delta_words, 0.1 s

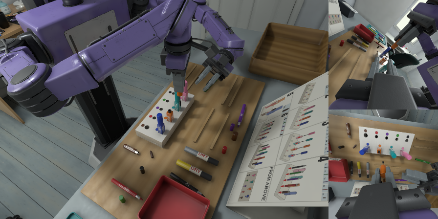R 16 402 454, 1 100 0, 24 0 97, 17. L 99 460 521, -63 15 -76, -71 -50 49, 24. Base. Camera 610, -6 74 67, 100 7 0

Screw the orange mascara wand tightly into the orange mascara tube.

R left 30 down 10 near 2 ccw 23 close 17 L right 14 down 14 away 28 tipaway 22 ccw 6 tipleft 15 B500500500
